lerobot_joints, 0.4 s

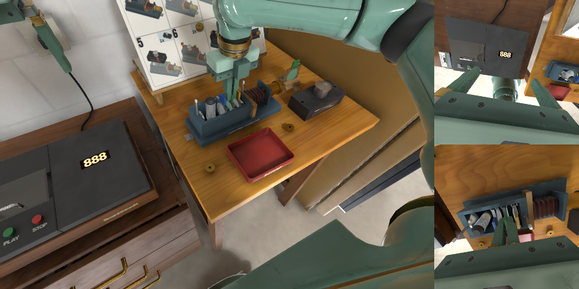R joints 100 48 -87 99 125 -111 -97, 536 -251 100, 1 1 -100, 6 -100 -1, 5. L joints 120 23 -86 78 151 -130 105, 557 114 265, 0 0 -100, 0 -100 0, 110. Torso joints 231. Base. Camera 179 -33 454, 52 -26 -81, -45 -89 0
{"right_j1.pos": 100.4, "right_j2.pos": 48.5, "right_j3.pos": -86.7, "right_j4.pos": 98.8, "right_j5.pos": 124.7, "right_j6.pos": -110.9, "right_j7.pos": -97.3, "right_grip.pos": 5, "left_j1.pos": 120.3, "left_j2.pos": 22.6, "left_j3.pos": -86.3, "left_j4.pos": 78.4, "left_j5.pos": 151.0, "left_j6.pos": -129.9, "left_j7.pos": 104.8, "left_grip.pos": 100, "t1.pos": 230.9, "forward.pos": 0.0, "left.pos": 0.0, "turn_left.pos": 0.0}

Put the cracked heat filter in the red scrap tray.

{"right_j1.pos": 101.5, "right_j2.pos": 48.6, "right_j3.pos": -87.4, "right_j4.pos": 99.0, "right_j5.pos": 125.5, "right_j6.pos": -111.0, "right_j7.pos": -97.2, "right_grip.pos": 0, "left_j1.pos": 120.3, "left_j2.pos": 22.7, "left_j3.pos": -86.3, "left_j4.pos": 78.4, "left_j5.pos": 150.9, "left_j6.pos": -129.9, "left_j7.pos": 104.8, "left_grip.pos": 100, "t1.pos": 231.1, "forward.pos": 0.0, "left.pos": 0.0, "turn_left.pos": 0.0}
